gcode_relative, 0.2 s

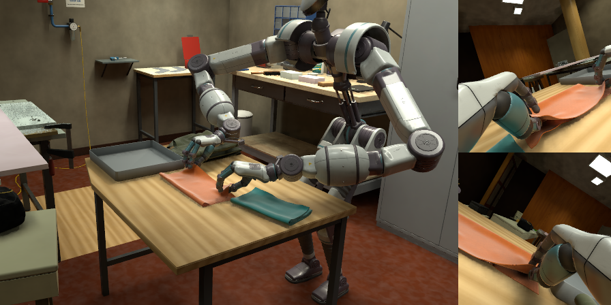R 690 -114 755, 58 8 -81, 81 4 59, 1, tips 20 47 153, 29 68 155, 6 69 154. L 703 160 758, 40 -51 -76, -78 25 -58, 11, tips 22 -44 152, 30 -74 154, 6 -75 154. Base. Camera 1519 1389 1372, -53 -79 -31, -83 55 3

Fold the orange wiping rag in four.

T1 G91 G1 X-3.2 Y-0.2 Z2.2 A0.0 B1.1 C0.0 S24.4
T1 M100 (thumb) 0.3 -5.6 -0.1
T1 M100 (index) 1.3 7.1 -1.7
T1 M100 (middle) 1.1 5.8 -0.5
T2 G91 G1 X-3.1 Y0.5 Z2.3 A0.6 B0.7 C0.5 S22.8
T2 M100 (thumb) 0.4 0.3 0.5
T2 M100 (index) 0.1 0.0 0.8
